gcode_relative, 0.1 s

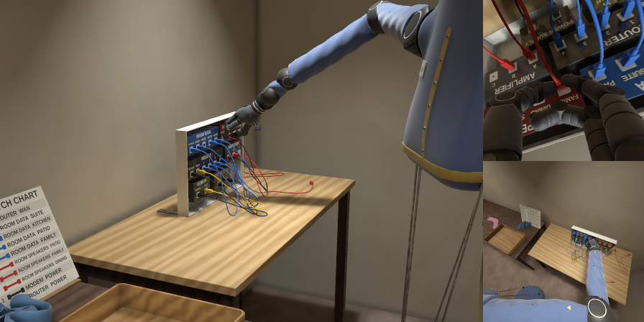R 639 -1020 1091, 66 -32 -68, 67 66 35, 0, tips 0 -20 171, 15 6 172, -15 -25 119. Base. Camera 654 1443 1573, -3 -97 -23, -100 3 0

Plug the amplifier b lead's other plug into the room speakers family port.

G91 G1 X1.6 Y-0.6 Z0.0
